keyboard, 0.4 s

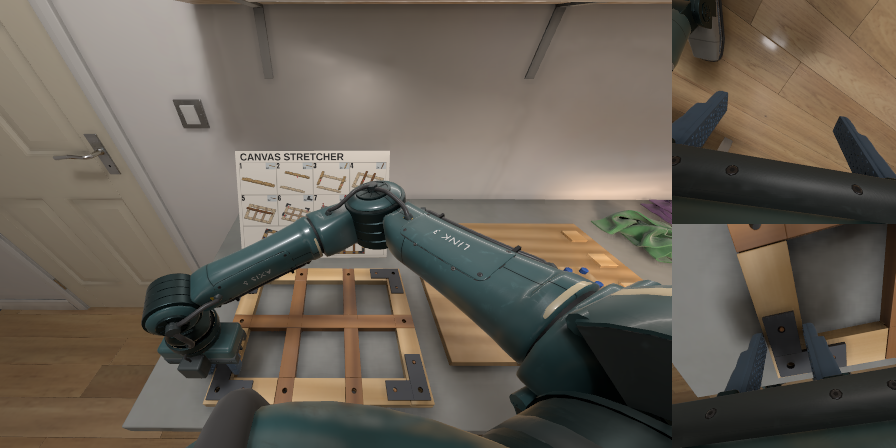R -210 482 171, 0 100 0, 100 0 0, 39. L -344 941 -220, 0 100 1, -94 1 -35, 110. Base. Head -20 39. Camera 1343, 0 63 77, 100 0 0

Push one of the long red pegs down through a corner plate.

R> d33 r49 w12
